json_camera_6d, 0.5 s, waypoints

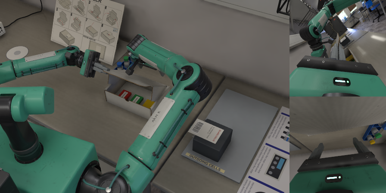R 30 -119 1588, 27 37 89, -85 -34 39, 100. L -159 -106 1486, 77 35 -53, -28 94 21, 2. Base. Camera 1177, -5 -69 -72
{"right": {"position": [0.030, -0.119, 1.588], "rotation": [-0.449, 0.865, -0.224, -0.853, -0.340, 0.395], "gripper": 0.100}, "left": {"position": [-0.159, -0.106, 1.486], "rotation": [-0.571, 0.018, -0.820, -0.279, 0.936, 0.215], "gripper": 0.002}, "base": [0.000, 0.000, 0.000]}

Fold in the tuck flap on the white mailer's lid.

{"right": {"position": [0.009, -0.094, 1.638], "rotation": [-0.448, 0.870, -0.205, -0.850, -0.343, 0.400], "gripper": 0.100}, "left": {"position": [-0.161, -0.101, 1.489], "rotation": [-0.605, 0.145, -0.783, -0.217, 0.916, 0.337], "gripper": 0.000}, "base": [0.000, 0.000, 0.001]}
